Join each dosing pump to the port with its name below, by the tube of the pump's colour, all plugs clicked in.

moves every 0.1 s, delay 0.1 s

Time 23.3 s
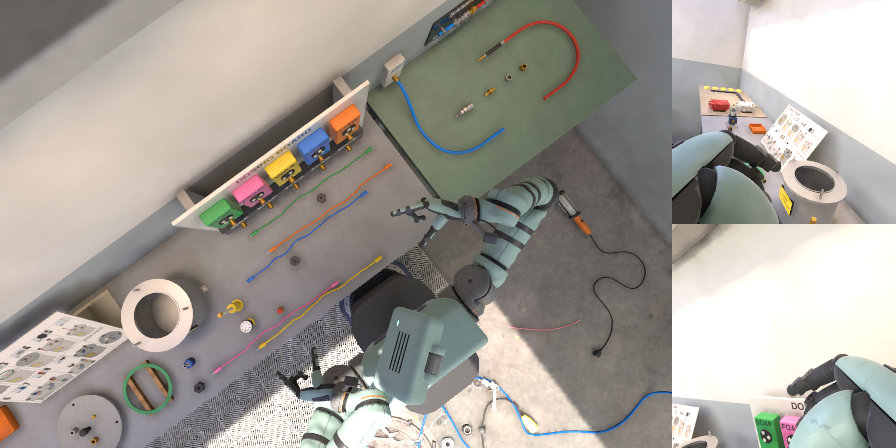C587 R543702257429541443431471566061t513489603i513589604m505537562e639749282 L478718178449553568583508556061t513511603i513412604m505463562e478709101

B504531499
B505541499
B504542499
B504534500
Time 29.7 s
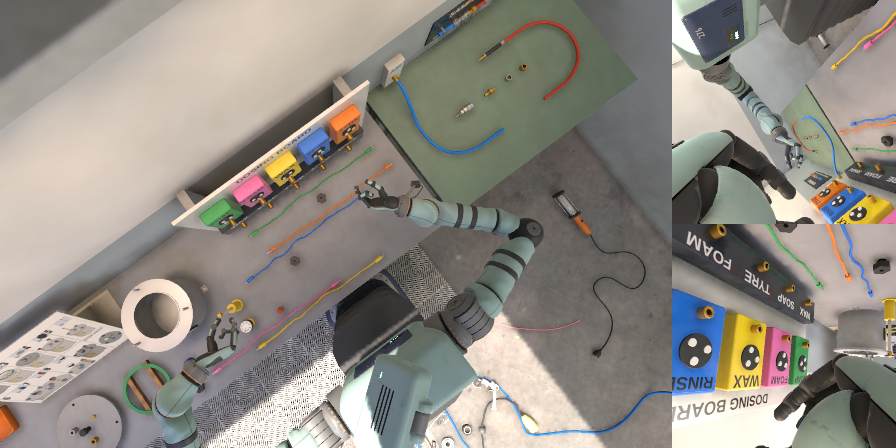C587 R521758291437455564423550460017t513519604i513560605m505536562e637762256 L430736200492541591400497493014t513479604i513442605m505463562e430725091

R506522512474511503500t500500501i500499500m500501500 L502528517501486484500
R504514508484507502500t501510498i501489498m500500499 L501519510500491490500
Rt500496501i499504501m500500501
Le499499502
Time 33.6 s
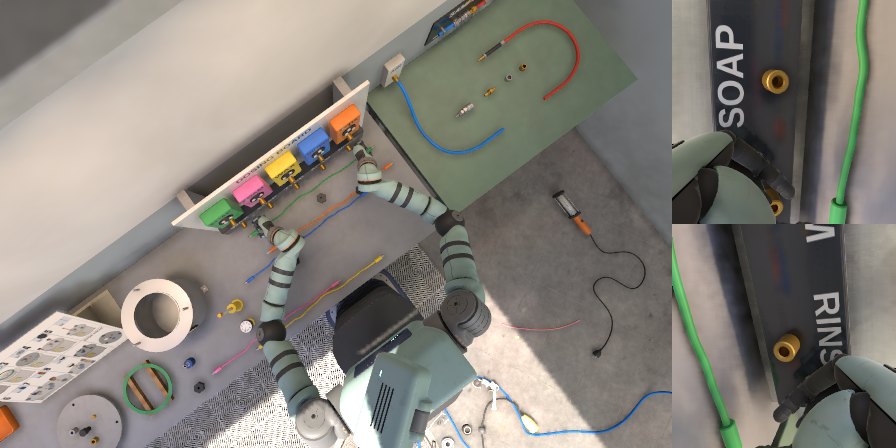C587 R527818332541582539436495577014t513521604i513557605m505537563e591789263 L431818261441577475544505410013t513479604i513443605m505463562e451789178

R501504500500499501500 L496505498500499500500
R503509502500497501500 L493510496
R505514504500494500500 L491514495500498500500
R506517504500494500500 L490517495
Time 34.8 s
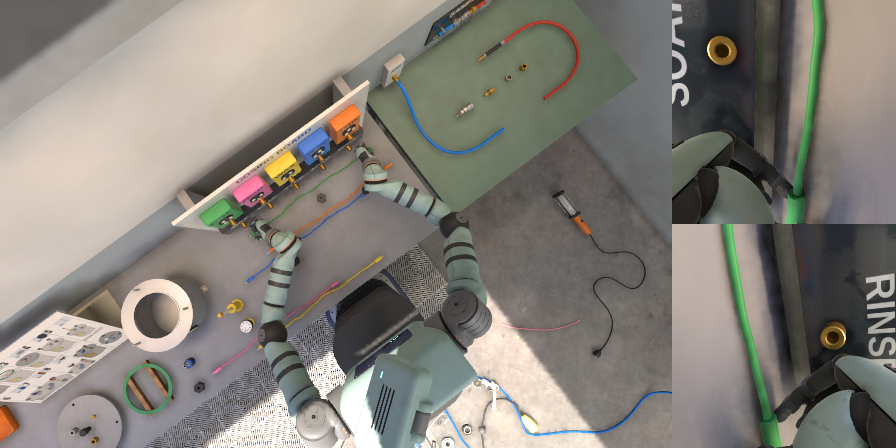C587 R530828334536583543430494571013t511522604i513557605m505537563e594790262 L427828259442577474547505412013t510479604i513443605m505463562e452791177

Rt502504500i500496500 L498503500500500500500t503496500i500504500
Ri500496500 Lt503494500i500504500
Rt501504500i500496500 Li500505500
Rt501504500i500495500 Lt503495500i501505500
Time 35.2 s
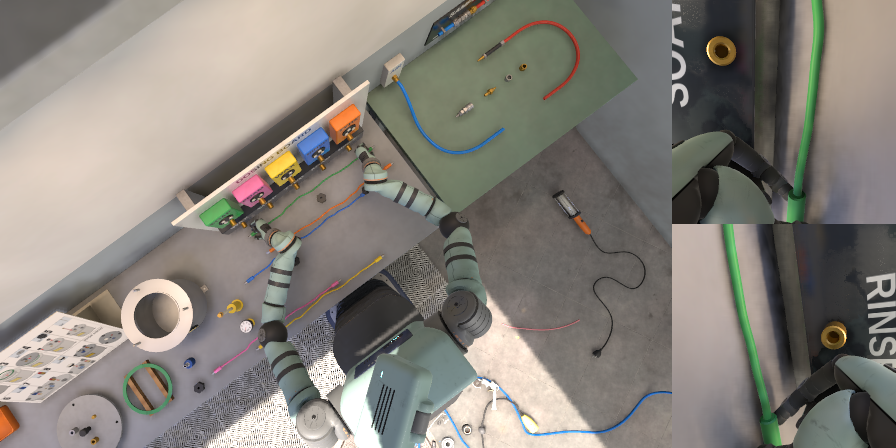C587 R530828334536583543430494571008t511524604i513553605m505537563e594790262 L427828259441577473547505412008t510476605i513447605m505463562e452790177

Rt502504500i500495500 Lt503494500i501505500
Rt502504500i500495500 Li501506500
Rt502504500 Lt502495500i501507500
Ri501495498 Lt502495499i501507498
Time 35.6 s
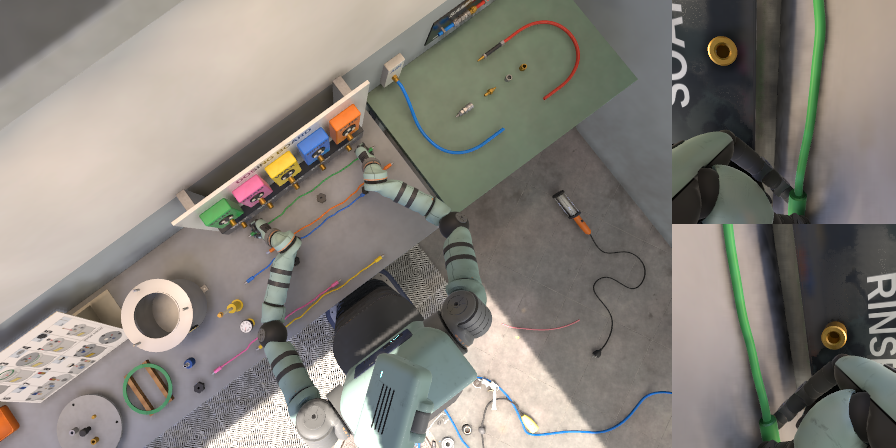C587 R530828334536583543430494571004t511526605i513550606m505537563e594790262 L427828259441577474547506412003t511472605i513449607m505463562e452790177

Rt503513496i502487495m500500498 Lt503486495i503515494m500500498
Rt504521491i504479490m500500497 Lt504478491i504523489m500500497
Rt505524490i504479490 Lt504476489i505525487
Ri505478489m500500497 Li505526487m500500497
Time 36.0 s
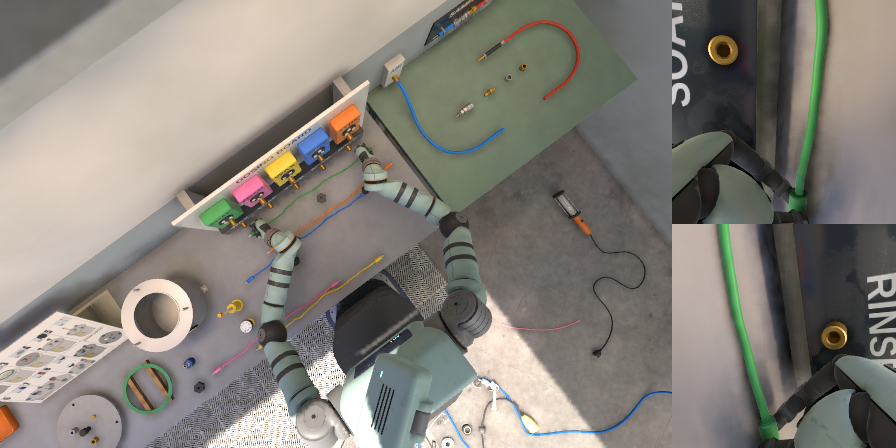C587 R530828334536583543430494571001t511528604i514548605m505537560e594790262 L426828259441577474547506412000t511469604i514450606m505463560e451790177

Ri504478489
Rm500500497 Lm500500497
hold
hold
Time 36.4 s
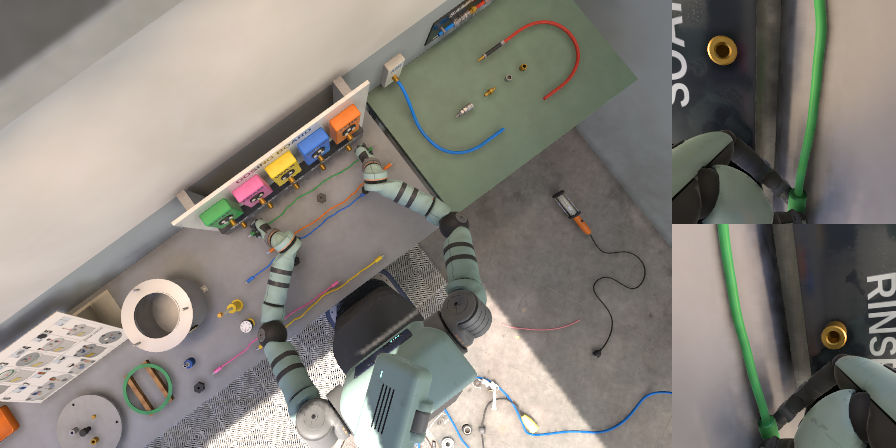C587 R530828334536583543430494571001t511529604i514548605m505537557e594790262 L426828259441577474547506412000t511469604i513450606m505463557e451790177

R500499500m500500498 L500500498m500500498e494494501
R500493499 L500494498
R499484498t504520492i503480491m500500498 L500485498t504480492i504523490m500500498
R500477497t504513496i502487495m500500498 L500478497500501500500t504487496i503516494m500500498
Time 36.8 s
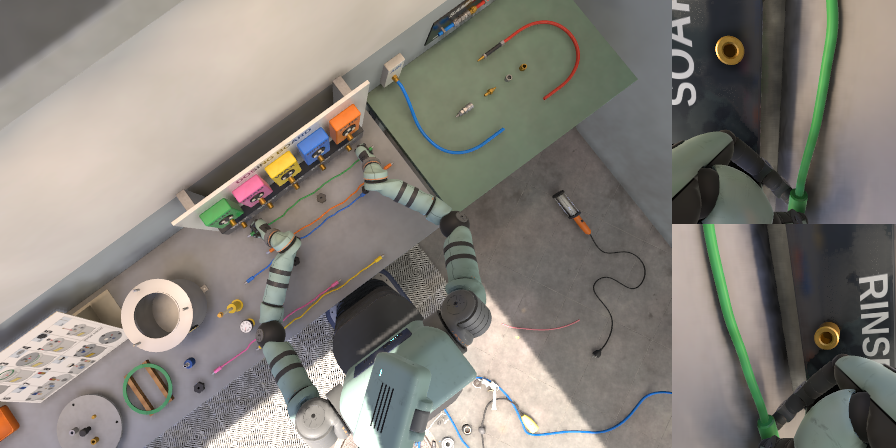C587 R529824334536583543430494571001t511529604i514547605m505537555e595789263 L426825259442577474547505412000t511470604i513451606m505463555e450790176

R500470494500498500500t503510497i501490496m500500498e505485510 L499473495500502500500t503490497i502513495
R498465490500496499500m500501498e506483511 L497469493501503500500m500499498
R496464486499494499500t503512497i501488496 L496469492501506500500t503487496i502514495m500499499
R494464484499491500500t503514495i502486495 L494472492502509499500t503483494i503515494
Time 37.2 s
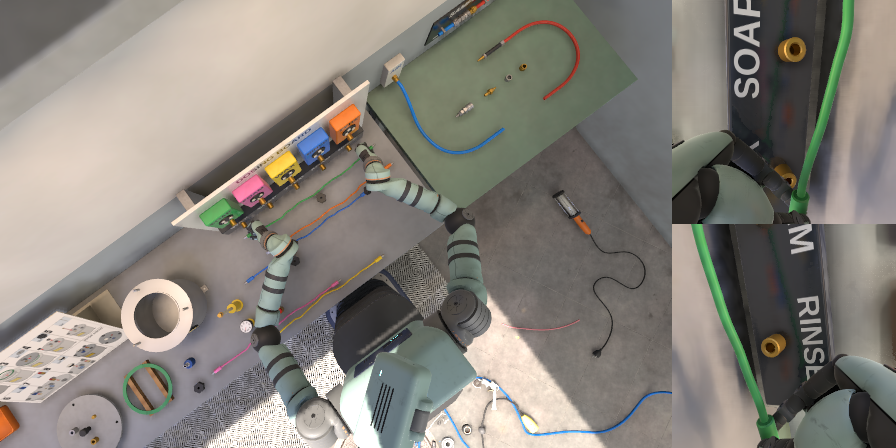C587 R529810330534583544426495567003t511528604i514548605m505538553e598785265 L426811257440577478542506409002t511471605i513451606m506462553e445789172

R491470482499488500500t503517494i502484494 L494477491502512498500t503481493i503518493
R489476482498486499500t503519493i503482492 L496483490502514499500t503479492i503520491
R487481483498484499500t504521491i504480490 L498488491503516499500t503482493i501518492e476486478
R486486483498482500500t504523490i504478489 L498491491504518498500t504484494i501516493
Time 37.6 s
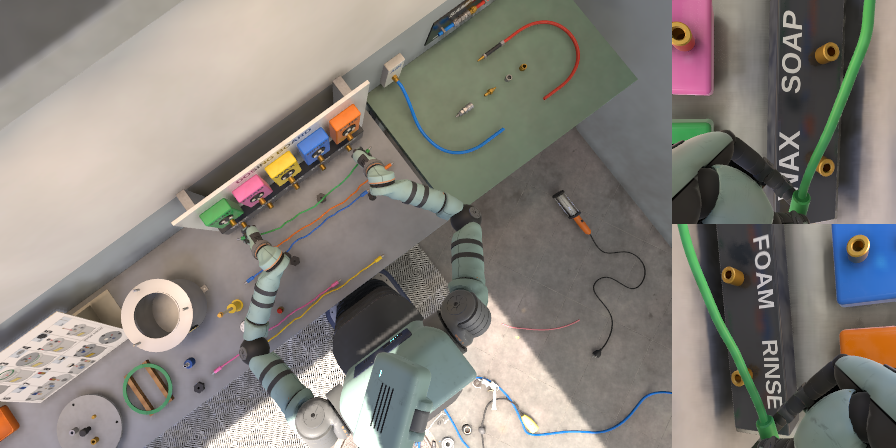C587 R524798323525584549413497550002t511528604i514547605m505538552e601780267 L424803253439579494522509403001t510471604i516452606m506462553e436786163

R485487482498481500500i504478489 L499492491504519497500t505482493i500517492
R483487480498481499500 L500492490504519498500t507480493i499520491
R479488476498482499500t505523490 L501490490504518498500t507477491i504522490
R477489473498482500500 L502489489503518497500t507475489i505524488
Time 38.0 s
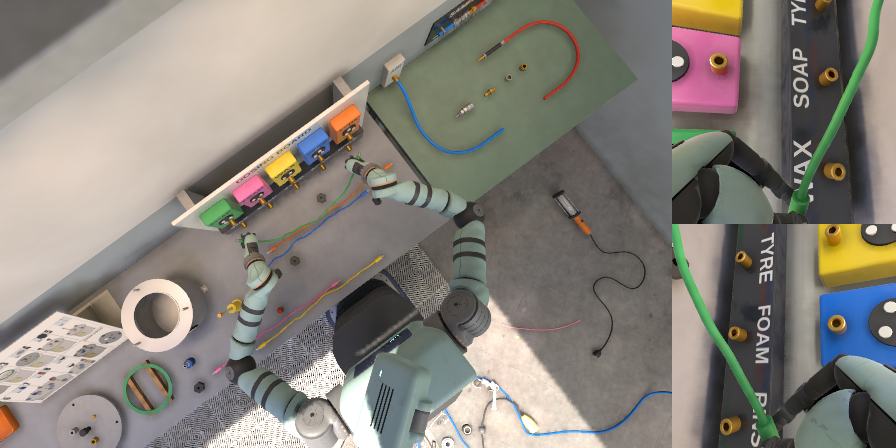C587 R515792314511585551403499523001t510529604i513547605m505538552e601777269 L424798250443580515494514401001t511471604i513452606m506462553e428782150

R475489472498481500500t506521492i504480491 L503488489503519497500t506475489
R473489471498481499500t506523490i504478489 L504488489504519498500
R472490469498482499500 L504489489504518498500
R471493469498482500500 L504488490503518497500
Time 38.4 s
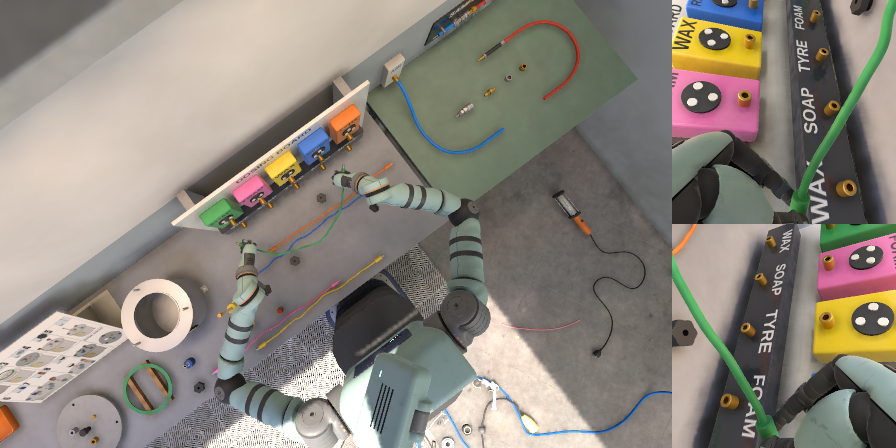C587 R503787302498586551400500495001t511529604i514547605m505538552e595775271 L426792246452581535467520408001t511471604i513452605m506462553e422775139

R468499469498482500500 L504488492503518497500
R465504468498482500500 L505489494503518498500
R463509467498483499500t505516494i502484493 L505489495503518498500
R461511467498483499500t504513495i501486494e461499497 L505488496503518497500
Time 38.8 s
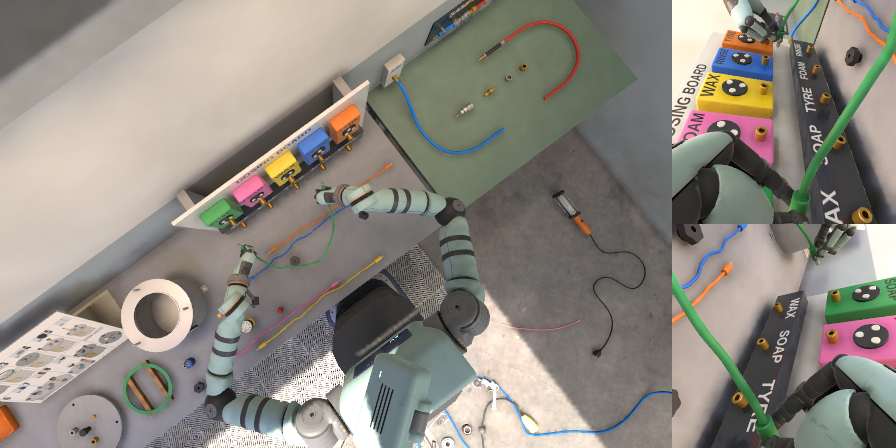C587 R487788288486588546405501468001t511529604i515547605m505538552e583775271 L429787244466580549444525421001t511471604i513452605m506462553e418767132

R460512467498483500500t505516495i502484493 L504489497503518497500
R460513466498483500500t505519493i502482492 L505489498504517498500
R463516469498485500500t505521492i501480490 L505490499504515498500t506478491i504520491
R466521473498487500500t506521491i497478488 L504493502503513499500t505485495i502514495
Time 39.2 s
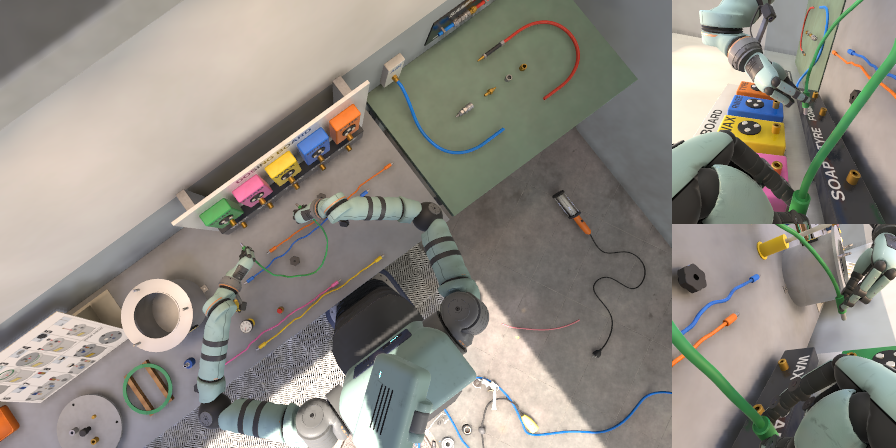C587 R468794274476589539416501446000t509530603i519547605m505538552e567778267 L431781243483578560427531439001t511471604i513452606m506462553e418764131

R470529479499491500500t509521491 L503497506502510499500t505488496i502511496
R474534486500495501500 L501501510501506499500t504486495i502513495
R478535494i503478489 L497503514t504484494i503516494
R481532503 L494504516t503481493i503518493
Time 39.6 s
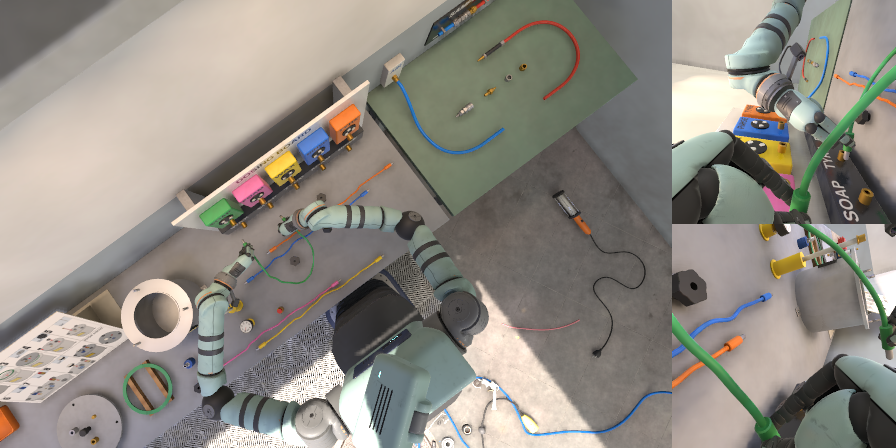C587 R456807267472590535422500438001t510529604i514547605m505538552e556782260 L431781247490577563422533447002t512471605i513451606m506462553e419767137

R485525509500500500500 L492505517t504479492i504520491
R488517512 L491504516t504477490i504522489
R492510512 L493503511t504475489i505524488
R496506508 L496502507
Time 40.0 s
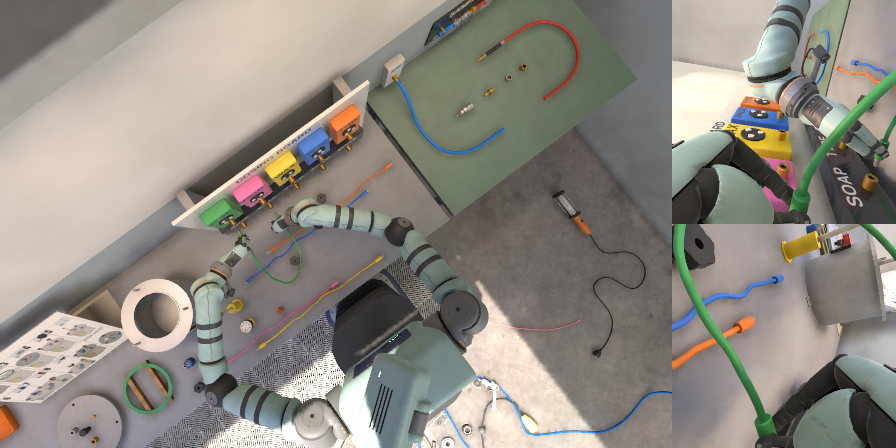C587 R450815271473590535422500438002t514528604i514547605m505538552e550782257 L427782254490577563422533447001t512471604i514452605m506462553e420768144

R499502503t503520492i504482492 L499502503t504478491i504520491
R500501501t502513495i502489495 Lt504485495i503514495
Rt501511497i501491497 Lt504487496i502511496
hold
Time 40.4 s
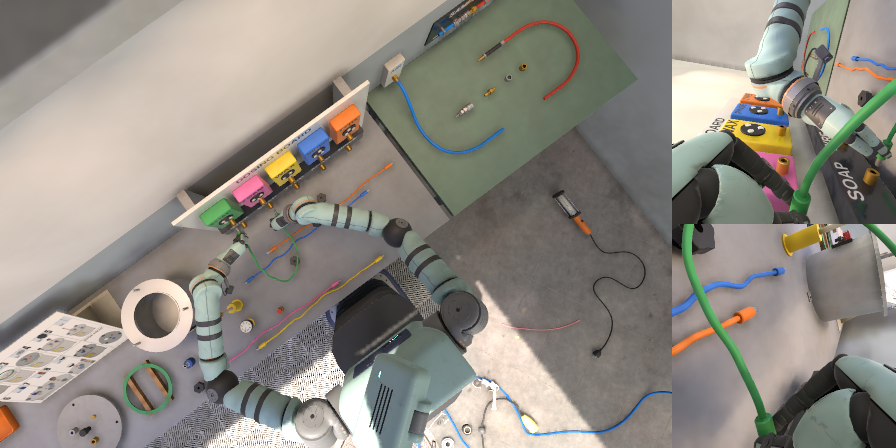C587 R449816272472590535422500438003t514528604i513548605m505538552e549782256 L426783255490577563422533447002t511471605i515451606m506462553e421769145

Lt503487496
Rt501511496i502490496
R502501501 L502500500
hold
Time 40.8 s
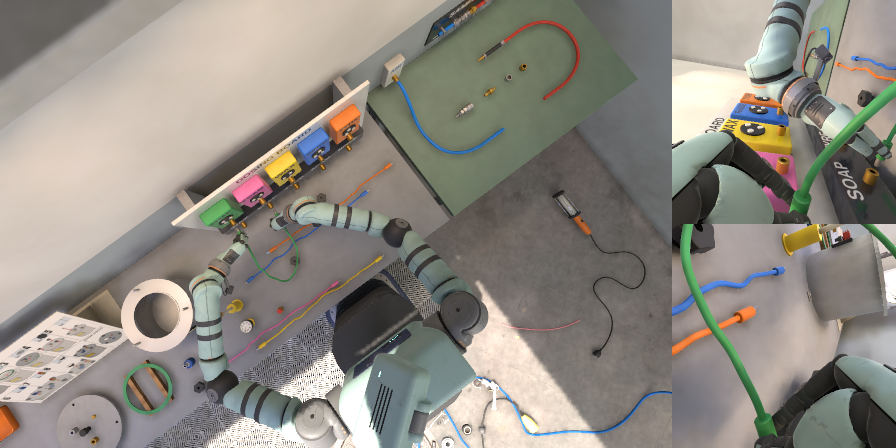C587 R449816272473590535422500438003t514528604i514548605m505538552e549782256 L426783255490577563422533447002t511471605i514452606m506462553e421769145

L502500500
hold
hold
R500500502500500501500 L500501502
R498499503501499501500 L499500504
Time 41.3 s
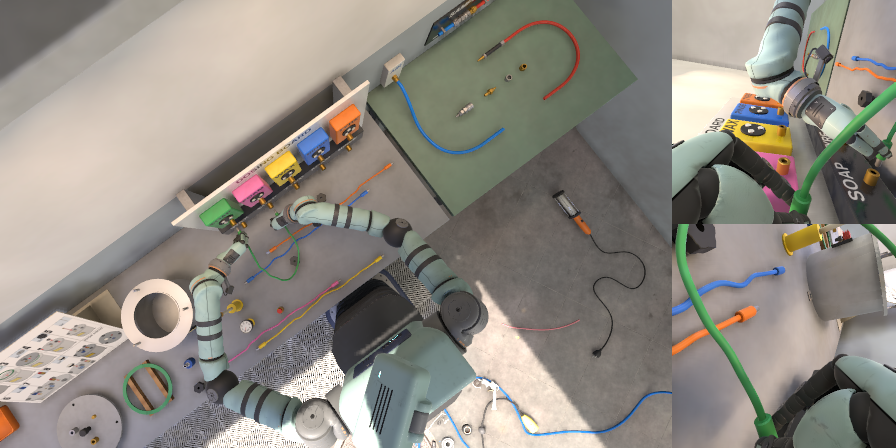C587 R449816272472590535422500438003t513528604i514548605m505538552e549782257 L426783255490577563422533447002t511471605i514452606m506462553e421769145

R497499503501499501500t500511497 L499500504
R498500502501500501500 L499500503499500501500
R500500501
L501500500500500500500
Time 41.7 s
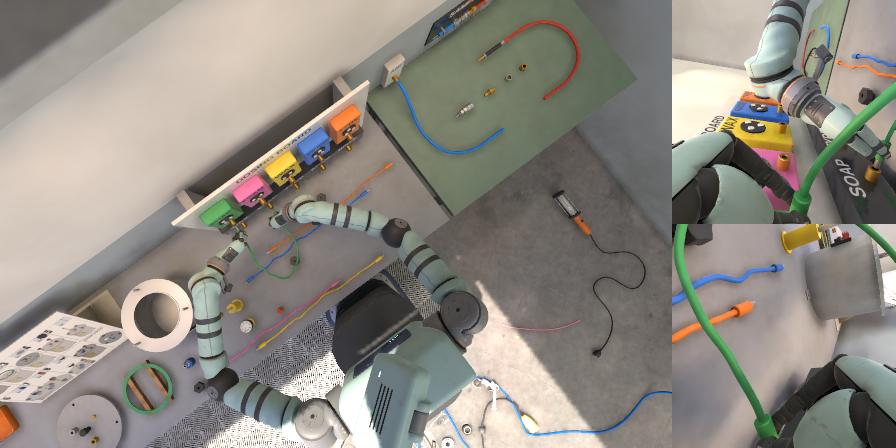C587 R448815274471589536422500437003t512528604i514548605m505538552e548781256 L425782257489578562422532447002t511471605i514452606m506462553e421768147

hold
hold
R502502501
R503502501 L501502500
